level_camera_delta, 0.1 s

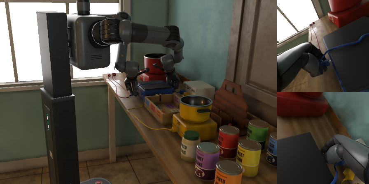R 210 545 1712, -12 98 -13, 67 18 72, 0, tips 16 44 123, 24 54 124, 6 51 125, -13 41 61. L -16 534 1630, 20 98 7, 38 -1 -92, 12, tips 14 -31 123, 25 -61 126, 6 -59 124, -14 -42 56. Base. Camera 574, 0 31 95, 100 -1 0

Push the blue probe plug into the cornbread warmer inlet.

R495501499500500500500t500502500i500499500m500500499r500500499 L511500502498496500488t512446465i497534483m500527484r500500500 B500500500
